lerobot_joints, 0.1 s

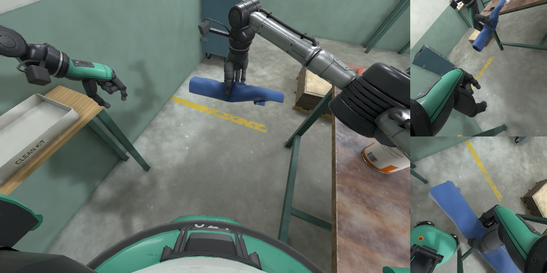R joints 80 14 -70 61 68 -96 44, 552 -48 153, -57 1 -82, 82 -2 -57, 26, tips 20 19 125, 20 62 127, 3 57 127, -12 55 122, -28 52 110. L joints 30 84 -25 114 99 -58 -23, 444 303 193, -1 0 -100, -70 72 0, 20, tips 15 -22 124, 16 -72 125, 6 -43 74, -10 -41 66, -21 -39 60. Torso joints 284. Base. Head 4 52. Camera 111 4 526, 55 4 -83, 6 -100 -1
{"right_j1.pos": 80.4, "right_j2.pos": 14.0, "right_j3.pos": -69.7, "right_j4.pos": 60.7, "right_j5.pos": 67.7, "right_j6.pos": -95.7, "right_j7.pos": 44.1, "right_grip.pos": 27, "right_thumb_x.pos": 20.2, "right_thumb_y.pos": 18.7, "right_thumb_z.pos": 124.6, "right_index_x.pos": 20.3, "right_index_y.pos": 62.1, "right_index_z.pos": 126.9, "right_middle_x.pos": 3.3, "right_middle_y.pos": 56.8, "right_middle_z.pos": 126.6, "right_ring_x.pos": -12.5, "right_ring_y.pos": 54.7, "right_ring_z.pos": 121.8, "right_little_x.pos": -28.2, "right_little_y.pos": 51.6, "right_little_z.pos": 109.8, "left_j1.pos": 30.1, "left_j2.pos": 83.8, "left_j3.pos": -25.0, "left_j4.pos": 114.1, "left_j5.pos": 99.0, "left_j6.pos": -58.2, "left_j7.pos": -22.9, "left_grip.pos": 21, "left_thumb_x.pos": 14.6, "left_thumb_y.pos": -22.1, "left_thumb_z.pos": 123.8, "left_index_x.pos": 15.6, "left_index_y.pos": -71.7, "left_index_z.pos": 125.2, "left_middle_x.pos": 6.0, "left_middle_y.pos": -43.5, "left_middle_z.pos": 74.1, "left_ring_x.pos": -9.9, "left_ring_y.pos": -40.6, "left_ring_z.pos": 66.0, "left_little_x.pos": -21.4, "left_little_y.pos": -39.1, "left_little_z.pos": 59.7, "t1.pos": 284.2, "forward.pos": 0.0, "left.pos": 0.0, "turn_left.pos": 0.0, "pan.pos": 3.7, "tilt.pos": 51.8}

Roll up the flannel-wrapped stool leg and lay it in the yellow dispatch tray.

{"right_j1.pos": 80.4, "right_j2.pos": 14.0, "right_j3.pos": -69.7, "right_j4.pos": 60.6, "right_j5.pos": 67.8, "right_j6.pos": -95.6, "right_j7.pos": 44.0, "right_grip.pos": 12, "right_thumb_x.pos": 18.3, "right_thumb_y.pos": 53.8, "right_thumb_z.pos": 114.2, "right_index_x.pos": 19.8, "right_index_y.pos": 39.7, "right_index_z.pos": 118.7, "right_middle_x.pos": 4.5, "right_middle_y.pos": 45.0, "right_middle_z.pos": 121.5, "right_ring_x.pos": -11.9, "right_ring_y.pos": 50.6, "right_ring_z.pos": 120.2, "right_little_x.pos": -27.9, "right_little_y.pos": 50.8, "right_little_z.pos": 109.3, "left_j1.pos": 30.2, "left_j2.pos": 83.5, "left_j3.pos": -25.1, "left_j4.pos": 114.0, "left_j5.pos": 98.7, "left_j6.pos": -58.5, "left_j7.pos": -22.7, "left_grip.pos": 21, "left_thumb_x.pos": 14.6, "left_thumb_y.pos": -22.2, "left_thumb_z.pos": 123.9, "left_index_x.pos": 15.2, "left_index_y.pos": -71.2, "left_index_z.pos": 125.1, "left_middle_x.pos": 5.9, "left_middle_y.pos": -43.6, "left_middle_z.pos": 74.1, "left_ring_x.pos": -9.9, "left_ring_y.pos": -40.7, "left_ring_z.pos": 66.2, "left_little_x.pos": -20.7, "left_little_y.pos": -39.4, "left_little_z.pos": 58.9, "t1.pos": 284.2, "forward.pos": 8.9, "left.pos": -0.3, "turn_left.pos": -1.0, "pan.pos": 3.6, "tilt.pos": 51.8}
